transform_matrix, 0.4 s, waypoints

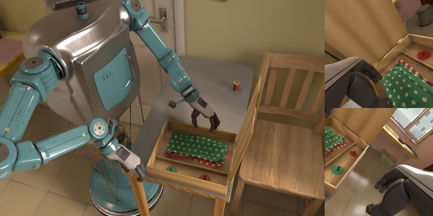R 361 -251 143, 0 0 -100, 100 0 0, 40, tips 15 19 125, 21 74 125, 4 75 126. L 478 76 110, 1 -7 -100, -99 -12 0, 49, tips 15 -15 125, 21 -79 126, 4 -79 125. Base. Camera 773 -624 993, -40 58 -71, 86 51 -7
right matrix: 0.001 1.000 0.001 0.361 1.000 -0.001 0.004 -0.251 0.004 0.000 -1.000 0.143; gripper: 0.040; thumb: 0.015 0.019 0.125; index: 0.021 0.074 0.125; middle: 0.004 0.075 0.126
left matrix: 0.116 -0.993 0.009 0.478 -0.991 -0.116 -0.072 0.076 0.072 -0.001 -0.997 0.110; gripper: 0.049; thumb: 0.015 -0.015 0.125; index: 0.021 -0.079 0.126; middle: 0.004 -0.079 0.125
base: 0.000 0.000 0.000

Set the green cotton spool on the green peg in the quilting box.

right matrix: 0.001 1.000 0.000 0.362 1.000 -0.001 0.004 -0.251 0.004 0.000 -1.000 0.143; middle: 0.004 0.075 0.125
left matrix: 0.235 -0.972 0.032 0.492 -0.964 -0.237 -0.118 0.148 0.122 -0.003 -0.993 0.100; gripper: 0.050; thumb: 0.016 -0.015 0.125; index: 0.021 -0.078 0.126
